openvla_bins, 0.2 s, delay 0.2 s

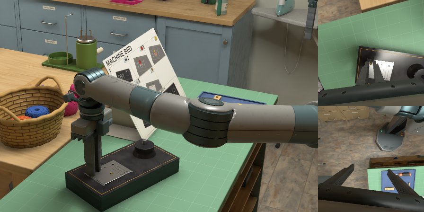R 577 -275 1931, -3 91 42, -56 33 -76, 128. L -182 175 1447, -3 91 42, 47 -36 81, 15. Base. Camera 843, 3 -91 -42

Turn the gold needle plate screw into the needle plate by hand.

128 128 128 128 128 128 255 129 128 128 130 122 125 1 128 128 128
